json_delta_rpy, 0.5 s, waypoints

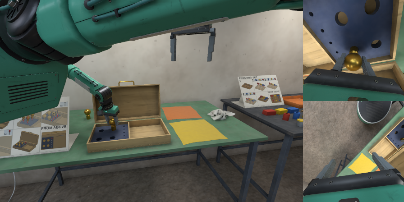R 406 -435 477, 0 0 -100, 0 100 0, 110. L 506 60 84, 27 5 -96, -18 98 0, 48. Base. Camera -116 -583 494, 82 48 -30, 50 -87 -2

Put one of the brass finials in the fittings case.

{"right": {"position": {"x": -0.1, "y": 0.0, "z": 0.0}}, "left": {"position": {"x": -0.7, "y": 0.3, "z": -7.2}, "grip": 0.38}}
